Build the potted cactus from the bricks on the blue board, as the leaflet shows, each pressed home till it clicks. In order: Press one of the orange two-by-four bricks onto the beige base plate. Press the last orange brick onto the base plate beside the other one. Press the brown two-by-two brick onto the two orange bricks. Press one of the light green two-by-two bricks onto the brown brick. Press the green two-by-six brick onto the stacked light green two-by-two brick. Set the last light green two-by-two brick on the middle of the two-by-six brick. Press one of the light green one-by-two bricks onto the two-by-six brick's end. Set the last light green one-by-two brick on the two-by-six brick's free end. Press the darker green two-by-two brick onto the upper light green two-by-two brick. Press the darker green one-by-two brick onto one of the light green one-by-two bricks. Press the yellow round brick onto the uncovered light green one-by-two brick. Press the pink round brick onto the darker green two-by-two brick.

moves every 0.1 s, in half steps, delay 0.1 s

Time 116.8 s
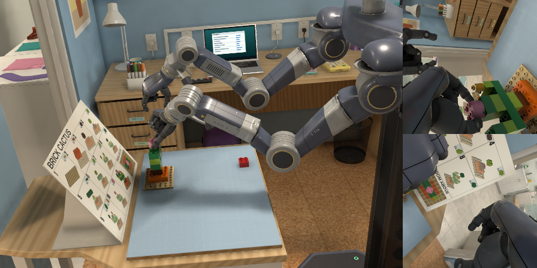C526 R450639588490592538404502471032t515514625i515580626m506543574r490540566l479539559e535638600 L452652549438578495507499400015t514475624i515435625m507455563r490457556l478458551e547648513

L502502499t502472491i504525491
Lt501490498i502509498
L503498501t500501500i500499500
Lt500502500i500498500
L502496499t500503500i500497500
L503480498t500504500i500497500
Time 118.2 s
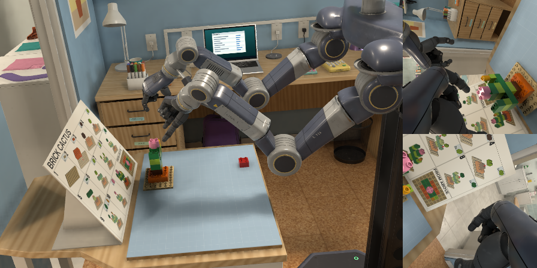C526 R450639588490592538404502471032t515514625i515579626m506543574r490540566l479539559e535638600 L464637534438578495507499400047t515496624i515411625m507456573r490459562l478461556e547649508

L521508476r500500502
L510508489l500500501
Lr500501501
Lr500501501
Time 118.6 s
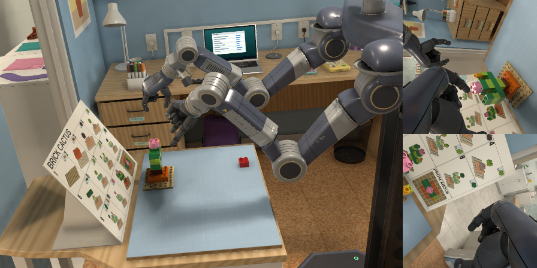C526 R450639588490592538404502471032t515514625i515579626m506543574r490540566l479539559e535638600 L469637528438578495507499400047t515496624i515411625m507456574r490459565l479461559e549652506

L503498501
hold
hold
hold
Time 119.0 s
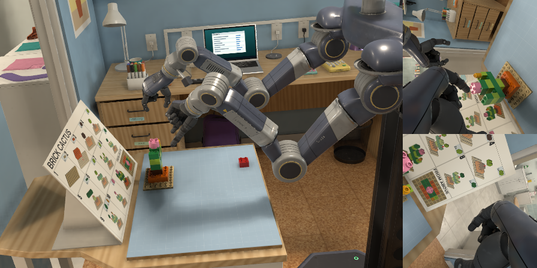C526 R450639588490592538404502471032t515514625i515579626m506543574r490540566l479539559e535638600 L469637527438579494507498400047t515496624i515411625m507456574r490460566l479461560e549652506

hold
hold
hold
hold
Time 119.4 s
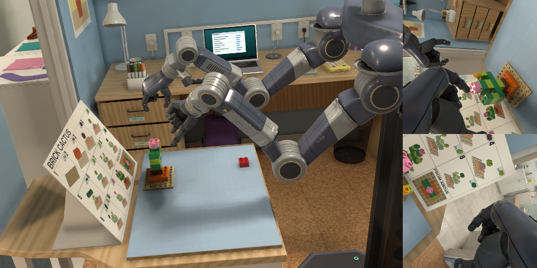C526 R450639588490592538404502471032t515514625i515579626m506543574r490540566l479539559e535638600 L469637528438579494507498400047t515496624i515411625m507456574r490460566l479461560e549651506

done
